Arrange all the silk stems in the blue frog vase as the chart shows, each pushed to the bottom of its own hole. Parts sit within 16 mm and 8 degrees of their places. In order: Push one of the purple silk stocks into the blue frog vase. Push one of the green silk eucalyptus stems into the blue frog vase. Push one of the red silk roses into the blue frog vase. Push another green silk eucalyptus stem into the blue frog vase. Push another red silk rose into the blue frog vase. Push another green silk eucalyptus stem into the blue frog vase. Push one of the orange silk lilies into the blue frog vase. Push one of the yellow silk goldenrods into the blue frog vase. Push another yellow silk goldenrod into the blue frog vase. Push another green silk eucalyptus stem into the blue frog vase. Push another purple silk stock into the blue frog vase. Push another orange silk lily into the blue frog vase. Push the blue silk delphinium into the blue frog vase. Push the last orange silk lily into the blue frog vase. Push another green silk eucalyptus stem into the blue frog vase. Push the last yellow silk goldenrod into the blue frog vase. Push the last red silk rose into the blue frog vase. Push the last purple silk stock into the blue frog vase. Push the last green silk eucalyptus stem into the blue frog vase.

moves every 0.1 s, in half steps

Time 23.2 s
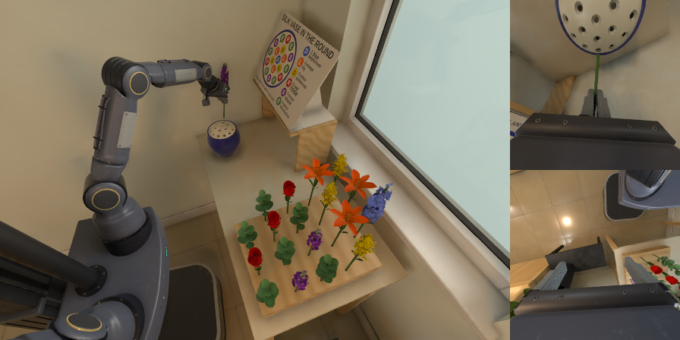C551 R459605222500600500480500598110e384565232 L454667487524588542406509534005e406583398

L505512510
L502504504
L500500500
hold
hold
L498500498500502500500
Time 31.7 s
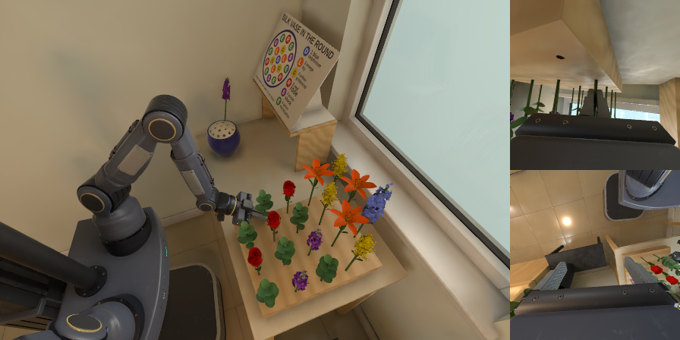C551 R459605222500600500480500598110e384565232 L500698353586550494507500600005e438591364

L498488502
L498476500
L496458500
L496442500
L498440502
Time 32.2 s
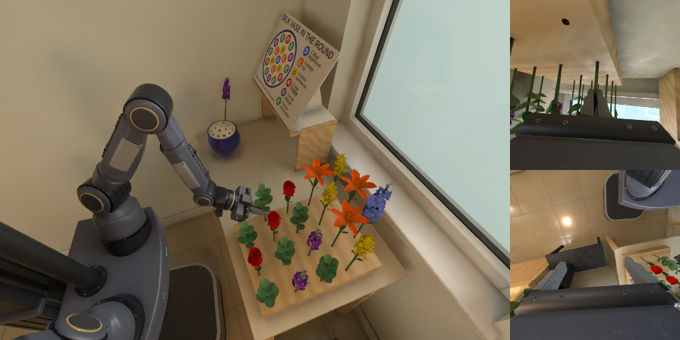C551 R459605222500600500480500598110e384565232 L499688353586550494506500600005e431584365

L498448502
L495458512500496500500
L493468526498492502500
L487472549496484504500
L480472573496476506500
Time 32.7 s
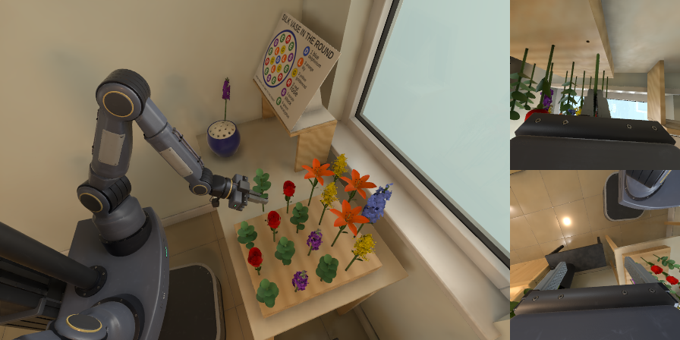C551 R459605222500600500480500598110e384565232 L498678361585552501498502600005e419576367

L477474591494472508500
L474476605492470508500
L472478609492468508500
L470478607492468506500
L470478603492468506500
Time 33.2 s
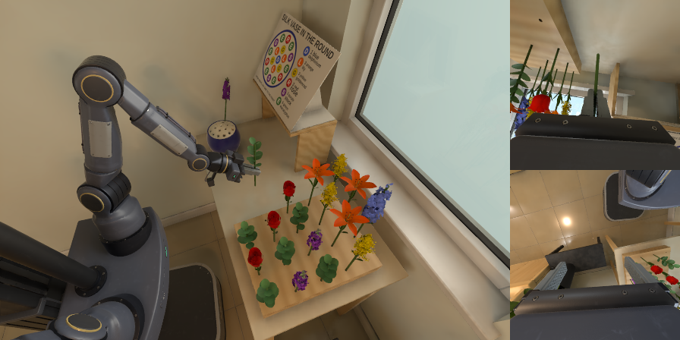C551 R459605222500600500480500598110e384565232 L491672389579558520469509595005e406571374

L468478606492468506500
L468476606490470505500
L466478602490470505500
L464476602492470504500
L463476598492470504500
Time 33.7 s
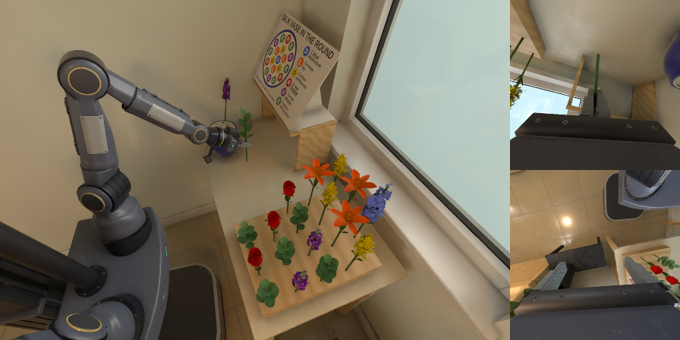C551 R459605222500600500480500598110e384565232 L482666417568564536443515581005e396569377

L459476600490470503500
L459476598490470501500
L455478600492470502500
L451478599492470502500
L447478597490470501500
